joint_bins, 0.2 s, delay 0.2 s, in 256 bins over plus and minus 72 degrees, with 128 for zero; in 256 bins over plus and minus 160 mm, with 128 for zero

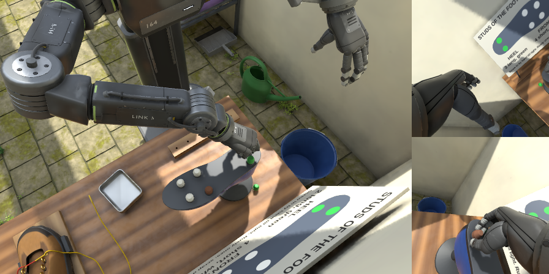R joints 107 33 -115 100 90 -38 18, 540 -38 194, -1 -2 -100, 63 78 -2, 18, tips 14 24 104, 19 55 105, 5 54 105, -9 36 47, -18 35 43. L joints 117 47 -94 106 80 -81 59, 542 171 374, 0 0 -100, -100 0 0, 81, tips 13 10 103, 18 -89 104, 3 -90 105, -11 -90 102, -24 -88 86. Torso joints 706. Base. Camera 762 -246 864, -39 20 -90, 52 86 -4

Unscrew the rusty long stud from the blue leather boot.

129 116 128 125 127 101 172 56 128 128 128 128 128 128 128 128 128 128 128 128 128 128 128 128 128 128 128 128 128 128 255 128 128 128 128 128 128 128 128 128 128 128 128 128 128 128 129 128 128 128
